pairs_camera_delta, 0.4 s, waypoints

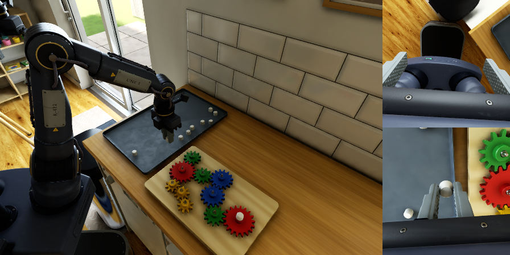R -87 39 882, 2 74 67, 71 46 -53, 20. L -594 -248 795, 2 74 67, 100 -2 -1, 110. Base. Camera 1627, -2 -74 -67

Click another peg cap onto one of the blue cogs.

R: position x=+127 y=+47 z=-85 rotation rx=-0.1 ry=+0.0 rz=+0.1 grip=-20 | L: position x=+1 y=+0 z=+0 rotation rx=+0.1 ry=+0.0 rz=+0.0 | base forward=+0 left=+0 turn_left=+0.0
